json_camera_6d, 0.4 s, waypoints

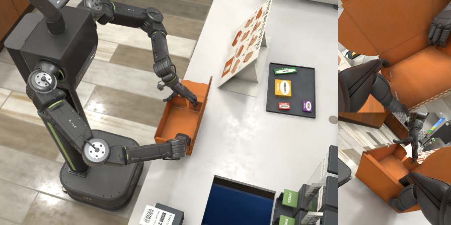R 44 151 1586, 4 56 83, 26 -81 53, 12, tips 12 29 103, 17 54 105, 4 54 104, -10 69 102, -23 54 92. L 47 -33 1686, -12 73 67, -98 -21 6, 81, tips 15 31 89, 18 -110 90, 3 -111 91, -12 -111 88, -26 -105 70. Base. Camera 2323, -3 -56 -83
{"right": {"position": [0.044, 0.151, 1.586], "rotation": [-0.966, -0.193, 0.171, 0.255, -0.806, 0.533], "gripper": 0.012, "thumb": [0.012, 0.029, 0.103], "index": [0.017, 0.054, 0.105], "middle": [0.004, 0.054, 0.104], "ring": [-0.010, 0.069, 0.102], "little": [-0.023, 0.054, 0.092]}, "left": {"position": [0.047, -0.033, 1.686], "rotation": [-0.180, 0.648, -0.740, -0.977, -0.206, 0.057], "gripper": 0.081, "thumb": [0.015, 0.031, 0.089], "index": [0.018, -0.110, 0.090], "middle": [0.003, -0.111, 0.091], "ring": [-0.012, -0.111, 0.088], "little": [-0.026, -0.105, 0.070]}, "base": [0.000, 0.000, 0.000]}

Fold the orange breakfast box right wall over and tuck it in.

{"right": {"position": [0.044, 0.149, 1.587], "rotation": [-0.967, -0.192, 0.169, 0.253, -0.807, 0.534], "gripper": 0.000, "thumb": [0.018, 0.061, 0.087], "index": [0.016, 0.034, 0.098], "middle": [0.004, 0.047, 0.102], "ring": [-0.010, 0.061, 0.102], "little": [-0.023, 0.051, 0.092]}, "left": {"position": [0.048, -0.031, 1.688], "rotation": [-0.185, 0.638, -0.748, -0.977, -0.202, 0.070], "gripper": 0.081, "thumb": [0.014, 0.029, 0.091], "index": [0.018, -0.110, 0.090], "middle": [-0.010, -0.112, 0.088], "ring": [0.010, -0.102, 0.090], "little": [-0.025, -0.106, 0.069]}, "base": [0.000, 0.000, 0.000]}
